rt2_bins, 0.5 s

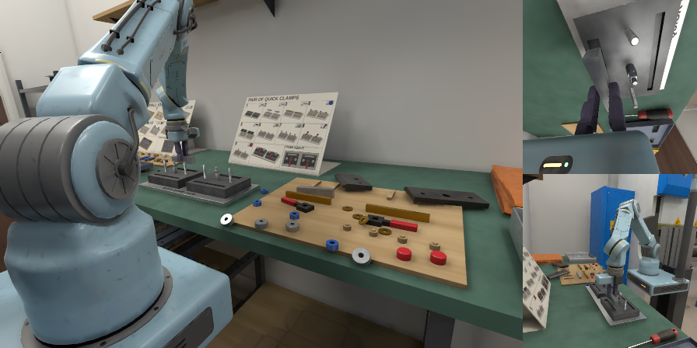R 516 386 88, 1 1 -100, -100 -2 -1, 14. Base. Camera -61 -343 267, 79 55 -28, 56 -83 -6

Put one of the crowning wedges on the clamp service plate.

0 132 127 112 134 111 125 226 128 128 128
